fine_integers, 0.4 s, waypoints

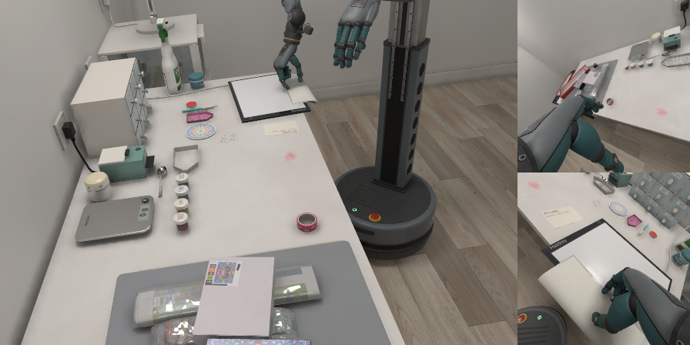R 232 -276 770, -16 27 -95, 87 -41 -26, 23, tips 15 20 125, 15 74 125, 6 43 74, -10 40 66, -21 39 60. L 528 109 1048, 0 0 -100, -100 0 0, 96, tips 15 12 123, 21 -106 124, 4 -106 125, -13 -107 122, -28 -104 102. Camera 1471 609 1459, -61 -54 -58, -61 78 -9
23168,-27643,76963,-23997,-14843,-107,2318,1510,2049,12473,1482,7394,12538,645,4340,7449,-958,4039,6595,-2088,3949,5954,52847,10853,104817,22215,-22201,-47,9600,1508,1198,12309,2109,-10566,12423,399,-10620,12530,-1253,-10689,12154,-2814,-10437,10222

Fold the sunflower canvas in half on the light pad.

22188,-27236,76369,-25163,-15673,-845,3347,1502,1394,12475,1482,8503,12517,640,4338,7456,-964,4002,6519,-2154,3926,5884,52780,10912,104872,22226,-22197,-48,9600,1508,1198,12309,2109,-10566,12423,399,-10620,12530,-1253,-10689,12154,-2814,-10437,10222
